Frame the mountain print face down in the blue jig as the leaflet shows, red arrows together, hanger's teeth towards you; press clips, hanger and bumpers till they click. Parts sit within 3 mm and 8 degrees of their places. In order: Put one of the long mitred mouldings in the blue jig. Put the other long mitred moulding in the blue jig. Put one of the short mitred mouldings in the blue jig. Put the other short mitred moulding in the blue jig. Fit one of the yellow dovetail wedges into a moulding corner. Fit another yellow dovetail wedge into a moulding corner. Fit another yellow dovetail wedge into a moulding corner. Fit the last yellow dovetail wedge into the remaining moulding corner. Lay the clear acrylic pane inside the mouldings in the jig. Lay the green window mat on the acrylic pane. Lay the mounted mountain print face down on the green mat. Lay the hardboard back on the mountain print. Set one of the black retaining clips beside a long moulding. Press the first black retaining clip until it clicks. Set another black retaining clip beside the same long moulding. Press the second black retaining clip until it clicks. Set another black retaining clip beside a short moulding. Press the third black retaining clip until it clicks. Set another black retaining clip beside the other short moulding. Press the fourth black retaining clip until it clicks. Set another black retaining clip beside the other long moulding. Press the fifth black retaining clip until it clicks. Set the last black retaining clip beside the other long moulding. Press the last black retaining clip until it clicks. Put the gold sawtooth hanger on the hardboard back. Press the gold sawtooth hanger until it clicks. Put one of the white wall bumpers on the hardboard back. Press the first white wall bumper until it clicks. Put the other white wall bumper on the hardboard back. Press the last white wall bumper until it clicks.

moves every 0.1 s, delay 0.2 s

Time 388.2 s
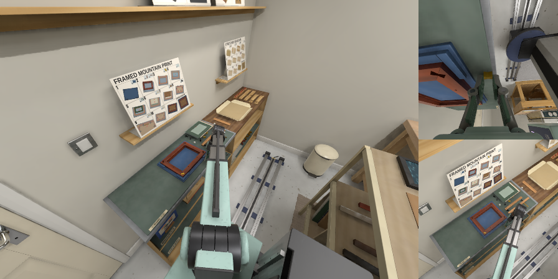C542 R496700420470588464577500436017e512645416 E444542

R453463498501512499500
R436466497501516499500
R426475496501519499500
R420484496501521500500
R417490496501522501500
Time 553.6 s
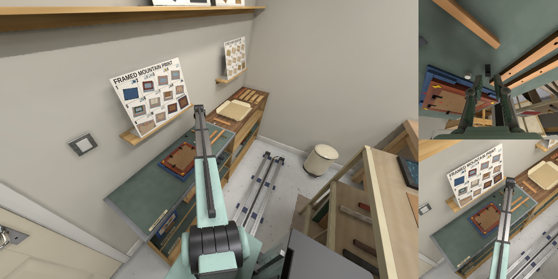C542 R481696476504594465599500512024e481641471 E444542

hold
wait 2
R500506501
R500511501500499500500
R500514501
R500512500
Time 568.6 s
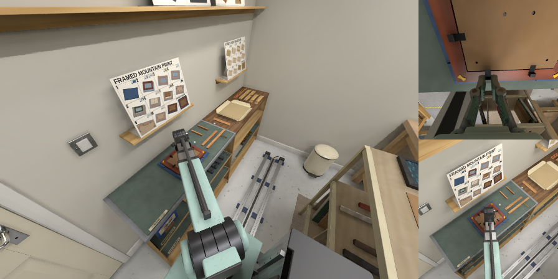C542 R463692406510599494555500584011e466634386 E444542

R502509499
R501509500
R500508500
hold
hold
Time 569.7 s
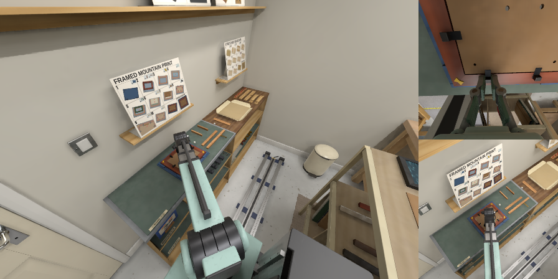C542 R464696406510599494555500584012e466637386 E444542

hold
R500496500
R500488500
R504485502
R512489505
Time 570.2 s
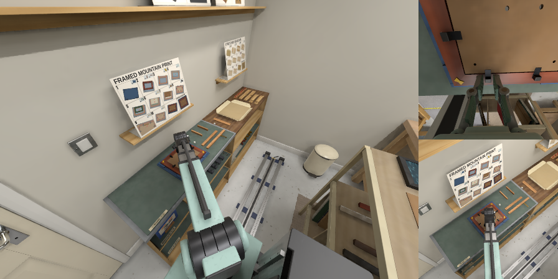C542 R464695406510599494555500584020e466636386 E444542

R515497506
R511503505
R505507502
R501510501
R501511500
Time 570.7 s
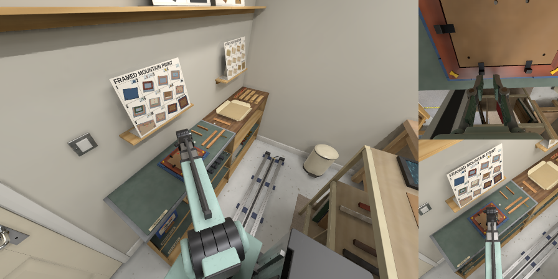C542 R468693408510599494555500584020e470635387 E444542

R500512500
R501513501
hold
R501508502
R501502503
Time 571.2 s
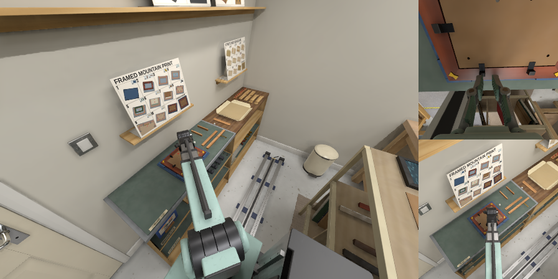C542 R467695408509599493555501584021e470636388 E444542

R501499503
hold
hold
hold
R500497501
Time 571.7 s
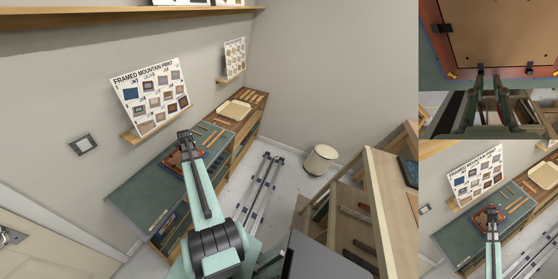C542 R468694408509599493555500584020e470635388 E444542

R503492504501500500500
R512485515501501501500
R524481528502501503503
R537484544503502504503
R546489555503502505503
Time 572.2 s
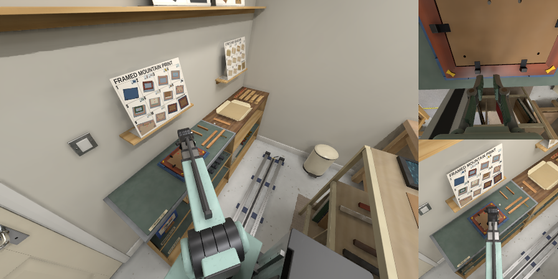C542 R471690412508599495555500583020e473632391 E444542

R551496561504502506500
R553501563504501506500
R554504563504500506500
R554505563504500505500
R554505563505500505500
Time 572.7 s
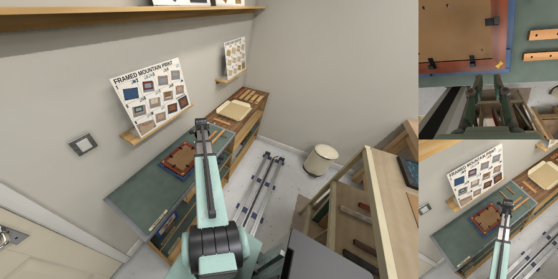C542 R492688437500600499557501582023e494630412 E444542

R554505563505499505500
R554505563505499506500
R554507563504498506500
R552510561504498505500
R549514558504498505500
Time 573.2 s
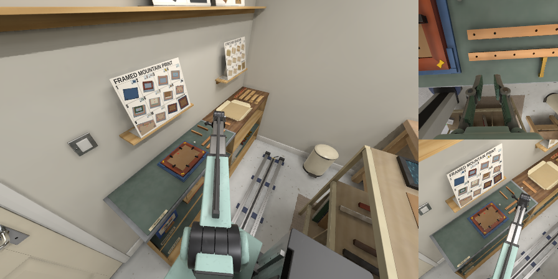C542 R515690464491599505556501583023e518632436 E444542

R542516550504498504500
R534517540503498504500
R524515528
R515511518502499501500
R508506509
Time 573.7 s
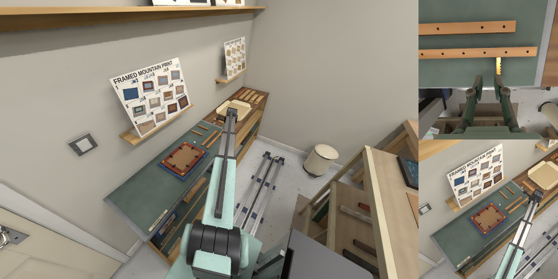C542 R531696484484598509553501585023e536639454 E444542

R504502503501500500500
hold
hold
hold
hold
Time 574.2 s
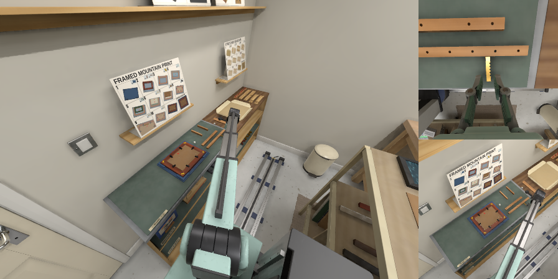C542 R534698486484598510553500585023e538640456 E444542

hold
R499505501
R499510501
R499512501
R500510501
R500506500
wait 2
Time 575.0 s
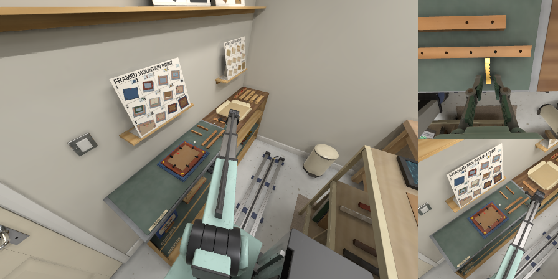C542 R533701487484598510553500585023e538643456 E444542

hold
R500501500500500500477
hold
hold
hold
hold
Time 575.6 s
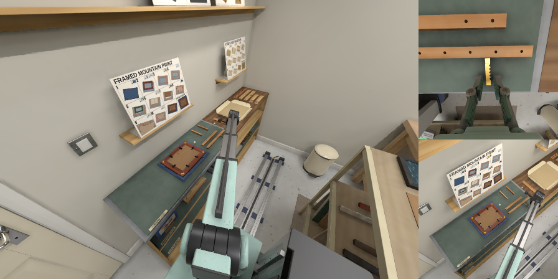C542 R533702487484598510553500585010e538644456 E444542

hold
R500499500
R499494499
R497487496500502500500
R489479485499509500500
R479475472498518499500
R464476461497527499500
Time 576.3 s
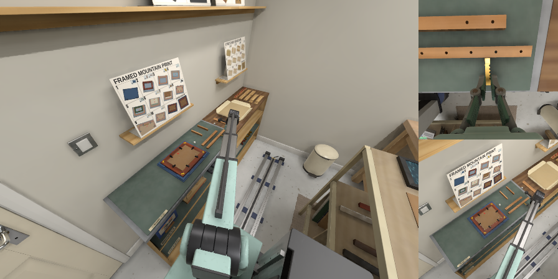C542 R533700486484598510554500584010e537641455 E444542

R452480456497532499500
R443488455498534499500
R438492456498534499500
R436495457499534499500
R436496457499534499500
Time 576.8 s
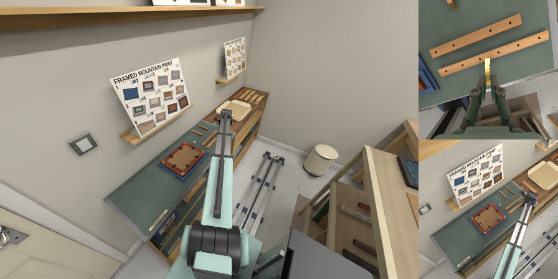C542 R515691469490599512583501556010e516634435 E444542

R436496458499534499500
R435496458500534500500
R435496458501533500500
R436497457501532500500
R436498458501532500500
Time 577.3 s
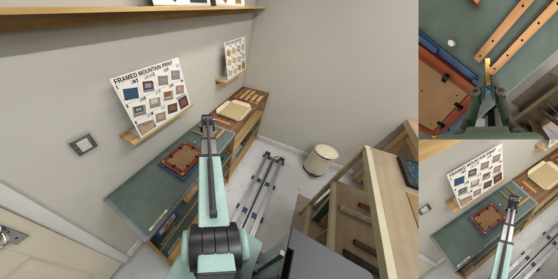C542 R488689451499599514600500509010e488632416 E444542

R435500459501531500500
R436503464502529499500
R439507469502526499500
R447510476502522500500
R456512483502517501500
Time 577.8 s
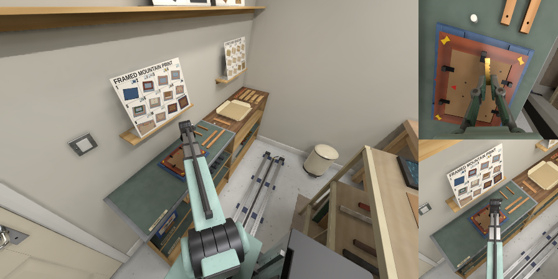C542 R461689434507598516594499465010e462632400 E444542

R468510489501512501500
R479507493501508500500
R489504496500504500500
hold
hold
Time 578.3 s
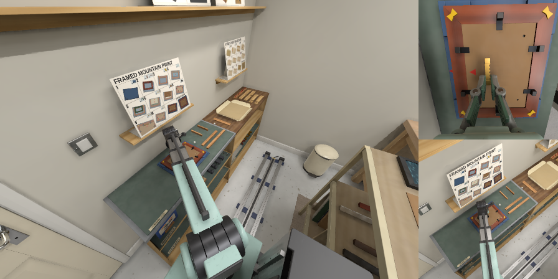C542 R445693427511598516584500446010e449636395 E444542

hold
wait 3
R500503501
R500507501
R500509500
R500508500
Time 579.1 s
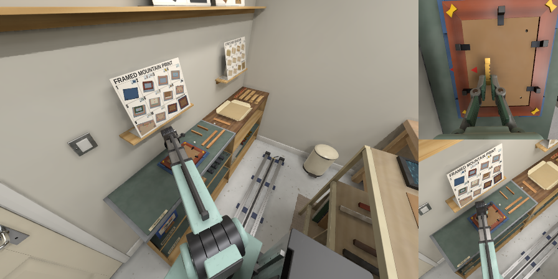C542 R445695427511598516584500445010e449637396 E444542

hold
hold
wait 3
R500501500500500500510
R500501500500500500509
hold
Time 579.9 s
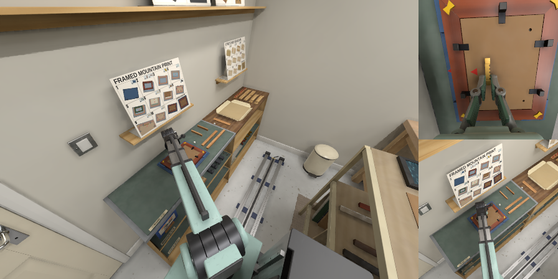C542 R445696427511598516584500445010e449638396 E444542

hold
hold
hold
R500496500
R500489500
R507487504
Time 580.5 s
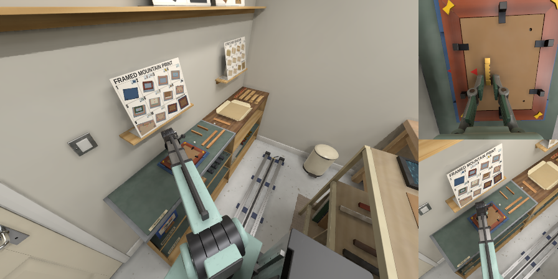C542 R445696427511598516584500445019e449638396 E444542

R520490513
R526497516
R519503512
R509507505
R502511502
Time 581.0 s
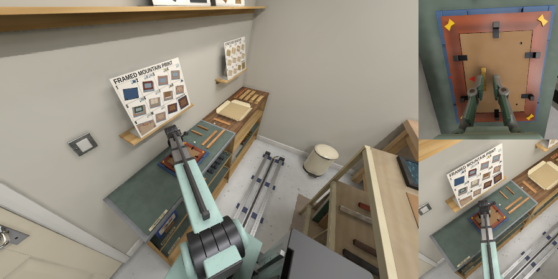C542 R451693431511598516584500445019e454636399 E444542

R501512501
R501514501
R501515501
hold
R502509499
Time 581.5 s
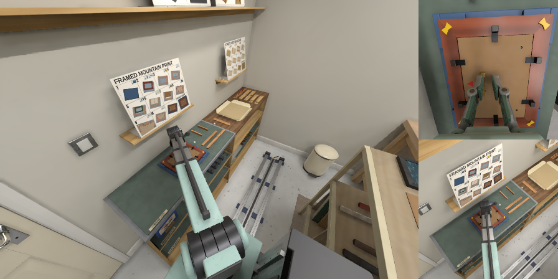C542 R451695433509598517584502445019e455638400 E444542

R503502498
R503498498
hold
hold
hold
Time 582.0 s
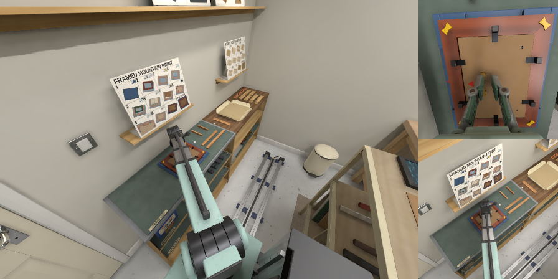C542 R451695432510598516584501445018e455637400 E444542

R500501500
hold
R500500500500500500505
R500497501
R502492504500499500500
R509486516500496500500
